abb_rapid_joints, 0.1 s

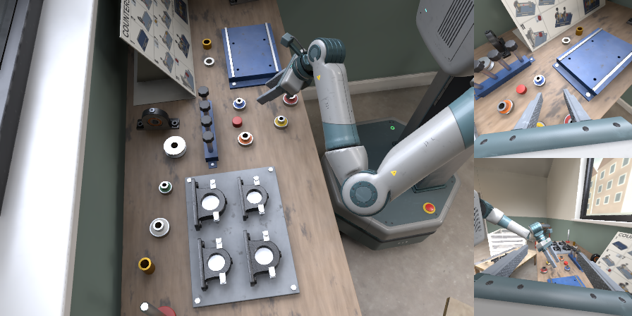R joints 1 46 24 118 -53 75 -44, 458 -301 253, 26 96 -7, 96 -27 -10, 128. L joints 52 19 -65 124 35 -94 -133, 555 -41 57, 47 -33 -82, -57 -82 0, 54. Torso joints 661. Camera 727 674 937, -5 -50 -86, -99 17 -4
T_ROB_R: MoveAbsJ [1.3,45.6,23.5,118.4,-52.8,75.3,-44.4], vmax, fine, tool0;
T_ROB_R: g_MoveTo 128.0;
T_ROB_L: MoveAbsJ [51.7,19.3,-65.0,124.3,34.7,-94.3,-132.5], vmax, fine, tool0;
T_ROB_L: g_MoveTo 53.9;
Set_torso [661.2];

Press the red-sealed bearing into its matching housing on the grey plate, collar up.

T_ROB_L: MoveAbsJ [51.7,19.3,-65.1,124.5,34.6,-94.4,-132.4], vmax, fine, tool0;
